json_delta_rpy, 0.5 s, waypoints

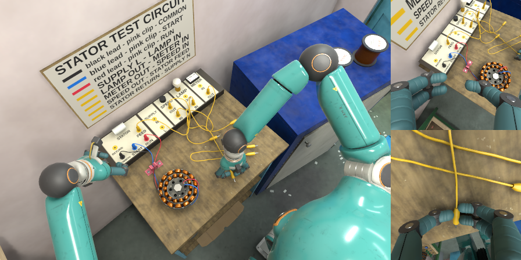R 391 -57 1, -9 4 -100, -42 -91 0, 6, tips 0 -12 130, 12 11 131, -12 12 131. L 637 214 216, 23 -46 -86, -92 -39 -4, 29, tips 0 24 130, 12 -23 131, -12 -22 131. Base. Camera 253 241 942, 34 -32 -88, -73 -68 -3

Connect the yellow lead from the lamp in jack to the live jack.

{"right": {"position": {"x": 0.0, "y": 0.0, "z": -0.1}, "grip": 0.00, "thumb": {"thumb_x": 0.0, "thumb_y": 19.3, "thumb_z": -14.4}, "index": {"index_x": 0.0, "index_y": -17.1, "index_z": -10.3}, "middle": {"middle_x": 0.0, "middle_y": -17.7, "middle_z": -10.2}}, "left": {"thumb": {"thumb_x": 0.0, "thumb_y": -0.5, "thumb_z": 0.1}, "index": {"index_x": 0.0, "index_y": -0.1, "index_z": -0.1}, "middle": {"middle_x": 0.0, "middle_y": 0.1, "middle_z": -0.1}}, "base": {"forward": -0.1, "left": 0.0, "turn_left": 0.0}}
